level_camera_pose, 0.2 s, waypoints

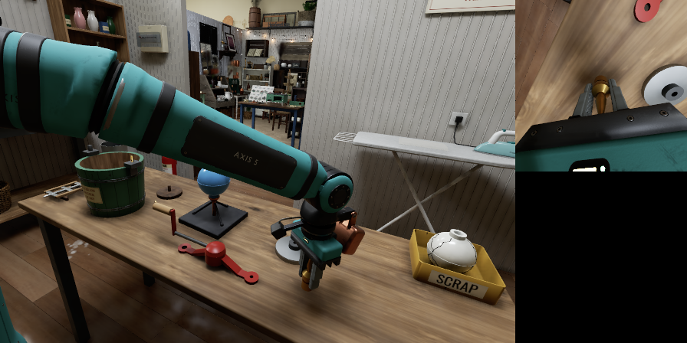R 136 414 430, 0 100 0, -43 0 90, 28. Camera 471, 2 36 93, 100 -5 0
R534604358500600500457500590028

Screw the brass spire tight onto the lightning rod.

R532589360500600500448500585018
